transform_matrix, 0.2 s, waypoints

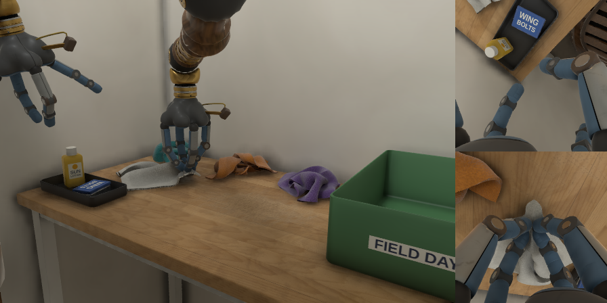R 602 121 55, 0 0 -100, -84 55 1, 6, tips 0 -12 179, 14 3 179, 3 13 178, -15 0 179. L 320 301 207, 26 0 -97, -17 -98 -4, 41, tips 0 30 179, 146 0 158, 0 -30 179, -144 0 160. Base. Camera -181 -481 339, 83 50 -25, 52 -86 0
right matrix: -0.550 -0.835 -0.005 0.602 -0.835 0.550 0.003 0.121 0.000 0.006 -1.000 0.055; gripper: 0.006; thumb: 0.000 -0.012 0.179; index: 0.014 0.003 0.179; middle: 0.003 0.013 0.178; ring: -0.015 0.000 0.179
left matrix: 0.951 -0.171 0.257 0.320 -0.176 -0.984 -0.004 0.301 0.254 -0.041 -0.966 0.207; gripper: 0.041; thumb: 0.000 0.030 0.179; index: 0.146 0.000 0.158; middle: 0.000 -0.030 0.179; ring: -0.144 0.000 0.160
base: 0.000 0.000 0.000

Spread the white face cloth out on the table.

right matrix: -0.582 -0.813 -0.006 0.589 -0.813 0.582 0.003 0.058 0.001 0.006 -1.000 0.053; gripper: 0.000; thumb: 0.000 0.011 0.163; index: -0.019 0.000 0.155; middle: 0.000 -0.019 0.155; ring: 0.019 0.000 0.154
left matrix: 0.950 -0.176 0.259 0.320 -0.181 -0.984 -0.006 0.301 0.256 -0.041 -0.966 0.207; gripper: 0.039; middle: 0.000 -0.031 0.178; ring: -0.147 0.000 0.157
